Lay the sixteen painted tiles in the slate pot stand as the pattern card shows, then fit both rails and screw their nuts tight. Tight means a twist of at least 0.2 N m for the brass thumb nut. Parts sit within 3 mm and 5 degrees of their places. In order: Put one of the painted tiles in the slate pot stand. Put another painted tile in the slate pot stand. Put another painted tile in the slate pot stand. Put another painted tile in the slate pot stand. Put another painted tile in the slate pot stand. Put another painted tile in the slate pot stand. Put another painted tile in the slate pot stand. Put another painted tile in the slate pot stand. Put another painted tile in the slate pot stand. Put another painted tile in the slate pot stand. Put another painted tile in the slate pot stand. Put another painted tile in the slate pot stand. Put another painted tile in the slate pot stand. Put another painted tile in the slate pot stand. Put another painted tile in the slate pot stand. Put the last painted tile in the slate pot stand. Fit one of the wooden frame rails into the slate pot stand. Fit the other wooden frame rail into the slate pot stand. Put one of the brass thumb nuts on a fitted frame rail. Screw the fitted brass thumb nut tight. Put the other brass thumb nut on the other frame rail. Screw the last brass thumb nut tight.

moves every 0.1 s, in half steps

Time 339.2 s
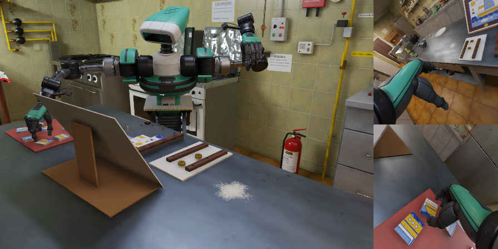C520 R351610514499600500466499406036t515511624i515581625m507543574r490540566l478539560e347558622 L567544558500599485498515599096t515512623i521394624m504394625r487393622l472396602e602552646

hold
hold
R502498499
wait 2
R500500500
hold
R500502500
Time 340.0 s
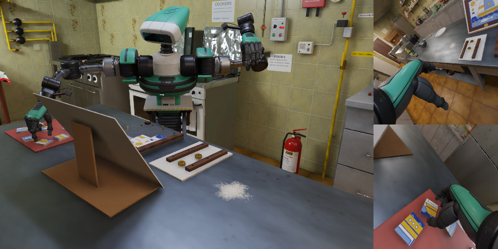C520 R352610513499600500466499406036t515511624i515581625m507543574r490540566l478539560e347558621 L567544558500599485498515599096t515512623i521394624m504394625r487393622l472396602e602552646

R500510500
R500518500
R499524498
R499526498
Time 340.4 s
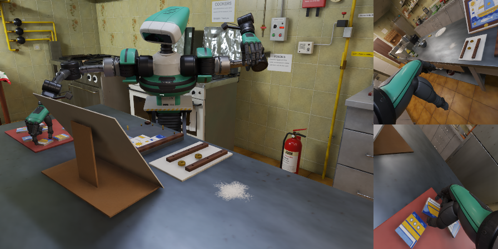C520 R351614513499600500466499406036t515511624i515581625m507543574r490540566l478539560e347559621 L567544558500599485498515599096t515512623i521394624m504394625r487393622l472396602e602552646

R498516501
R499508503500502500500
hold
Rt500500501
Rt500503501i500497500
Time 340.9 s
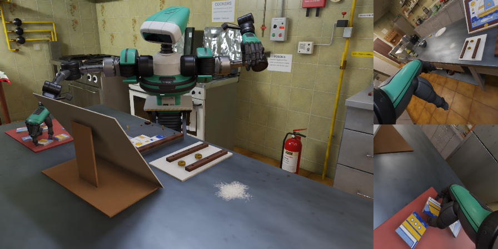C520 R351615513499600500465499406036t515512624i515581625m507543574r490540566l478539560e347559621 L567544558500599485498515599096t515512623i521394624m504394625r487393622l472396602e602552646

Rt500505500i500495500
Ri500495500
Ri500495500
Rt500505500i500495500
